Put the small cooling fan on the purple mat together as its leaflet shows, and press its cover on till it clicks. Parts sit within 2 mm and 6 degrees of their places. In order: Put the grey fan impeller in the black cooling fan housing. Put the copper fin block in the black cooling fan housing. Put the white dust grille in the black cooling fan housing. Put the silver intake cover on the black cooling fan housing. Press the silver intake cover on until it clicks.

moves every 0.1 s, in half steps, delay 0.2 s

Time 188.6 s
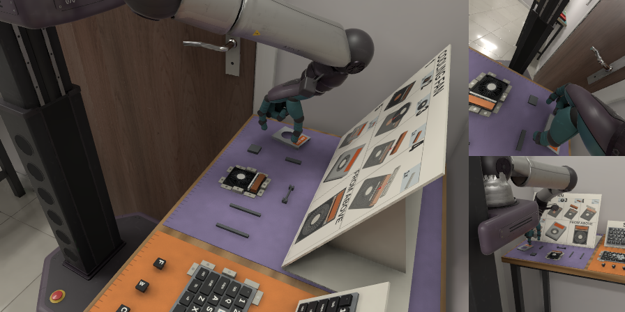C537 R527608416499600501419499559040t515509624i515582625m507544574r490540566l478539560e474524378

Rt500504500i500495500
Rt500503500i500495500
Rt500504500i500495500
Rt500504500i500495500
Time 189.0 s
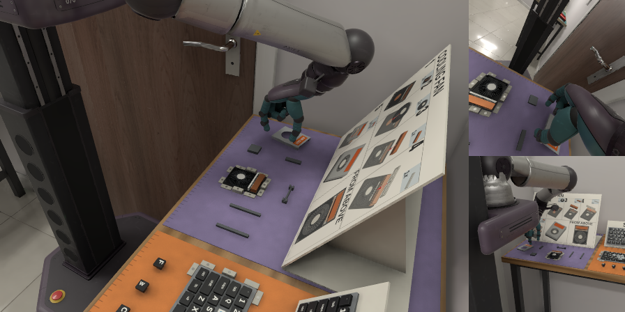C537 R527608416499600501419499559032t515513624i515576625m507544574r490540566l478539560e474524378

Rt500504500i500495500
Rt500504500i500495500
Rt500505500i500495500
Rt500505500i500495500
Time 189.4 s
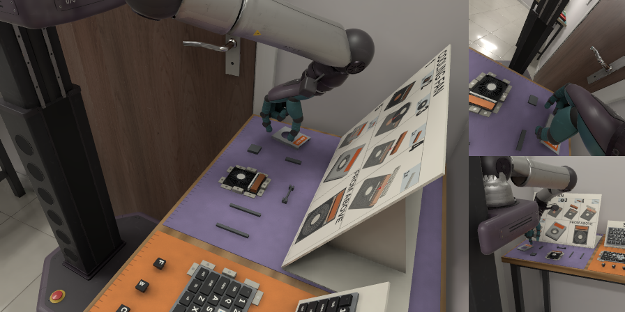C537 R527608416499600501419499559024t515518624i515570625m507544574r490540566l478539560e474524378

Rt500505500i500495500
Rt500505500i500495500
Rt499505500i500495500
Rt499505500i500495500
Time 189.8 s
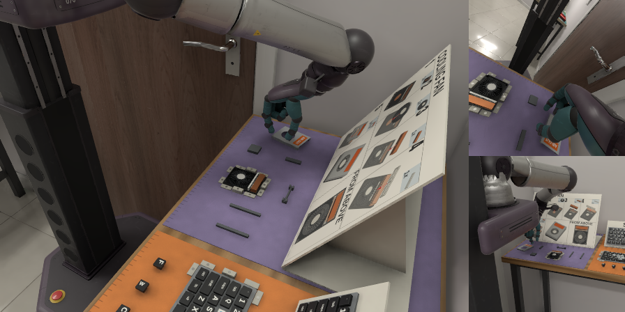C537 R527608416499600501419499559016t515523625i515565626m507544574r490540566l478539560e474524378

Rt500505500i501495500
Rt500505500i501495500
Rt500505500i500495500
Rt500505500i500495500
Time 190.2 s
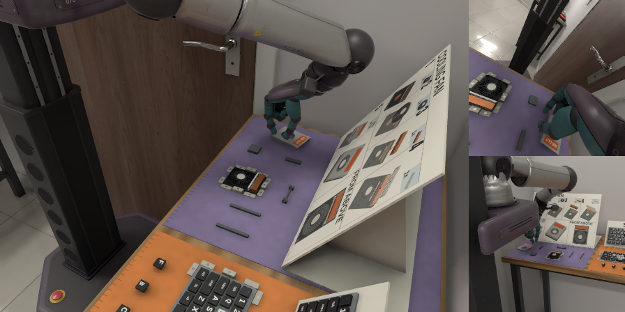C537 R527608416499600501419499559006t515530625i516558626m507544574r490540566l478539560e474524378

Rt500505500i501494500
Rt500505500
R504500507t500491500i499513500
R514502522500504500500t500477500i498529500
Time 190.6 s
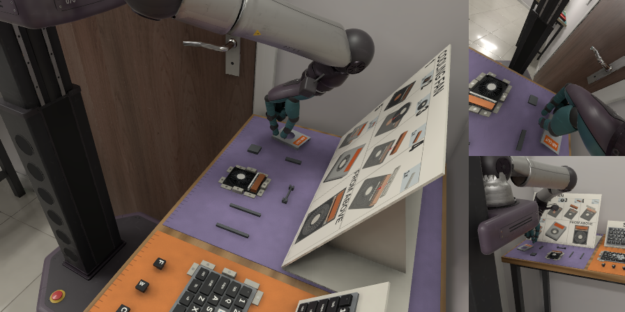C537 R527608416499600501419499559000t515536625i517551626m507544574r490540566l478539560e474524378

R528510542500508500500t500467500i498537500
R541520562500512500500t500471499i499532499
R545526566500514500500t500482499
R540526557
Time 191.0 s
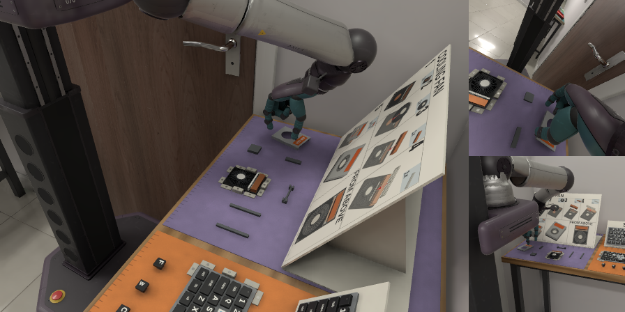C537 R531610422499600501421498562047t515505625i515589626m507544574r490540566l478539560e478525383

R525518539500508500500
R511510519
R502504506
hold
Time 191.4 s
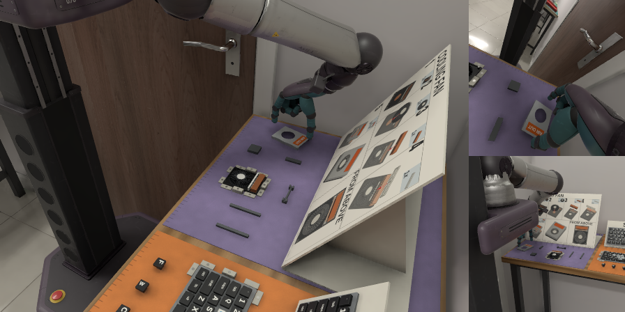C537 R537613429498600501425498566058t515497624i515596625m507544574r490540566l478539560e483528392

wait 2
R497506500
R499514498
R500522500
R500524500e500520516
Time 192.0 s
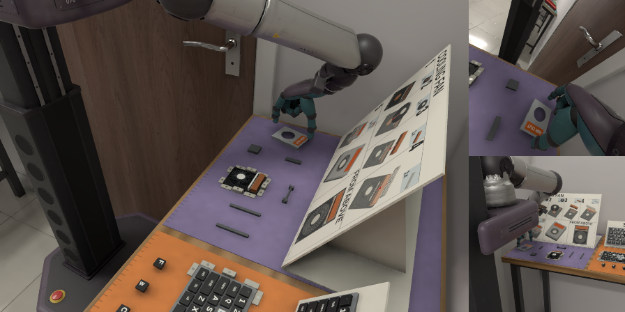C537 R537614430498600501425498566058t515497624i515596625m507544574r490540566l478539560e483529393

R500524500e500522516
R497520500
R497514500
hold
